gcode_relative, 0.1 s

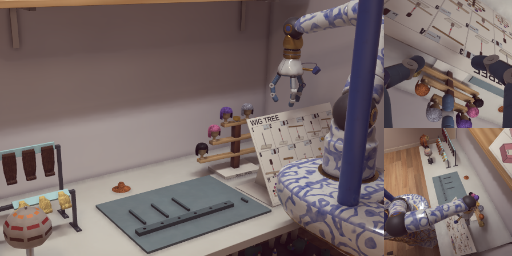R 480 -189 307, 1 1 -100, 3 100 1, 70, tips 0 -43 147, 37 21 147, -37 21 147. Base. Camera -736 1090 747, 78 -55 -30, -58 -82 1

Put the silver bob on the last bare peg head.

G91 G1 X-22.7 Y-6.4 Z0.8 A0.3 B0.2 C-1.9 S70.1
